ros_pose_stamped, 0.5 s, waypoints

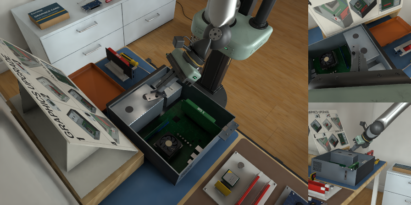R 602 154 139, 65 -27 -71, -38 -93 0, 1. Camera 961 449 693, -44 -39 -81, -71 70 5
pose: {position: {x: 0.6025, y: 0.1542, z: 0.1388}, orientation: {x: 0.907, y: -0.177, z: 0.375, w: 0.074}}
gripper: {position: 0.0008}

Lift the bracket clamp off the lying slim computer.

pose: {position: {x: 0.6146, y: 0.1242, z: 0.1142}, orientation: {x: 0.902, y: -0.200, z: 0.373, w: 0.082}}
gripper: {position: 0.0005}
